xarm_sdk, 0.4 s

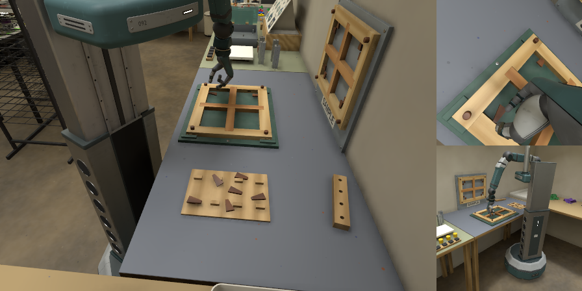R -46 489 867, -52 -30 -80, 69 40 -60, 13, tips 15 27 124, 15 67 125, 7 44 74. Base. Camera 586 -389 1366, -45 65 -62, 82 58 1
arm.set_servo_cartesian([-46.2, 488.7, 866.8, -143.1, -0.2, 119.8])
arm.set_gripper_position(116)
arm.move_thumb(15.4, 27.2, 123.8)
arm.move_index(14.9, 66.8, 125.0)
arm.move_middle(6.7, 43.8, 74.2)
base.move(0.0, 0.0, 0.0)

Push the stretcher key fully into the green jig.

arm.set_servo_cartesian([-44.9, 486.9, 848.0, -143.1, -0.2, 119.9])
arm.set_gripper_position(246)
arm.move_thumb(15.4, 17.2, 123.8)
arm.move_index(14.9, 76.8, 125.0)
arm.move_middle(6.6, 43.7, 74.3)
base.move(0.1, 0.0, 0.0)
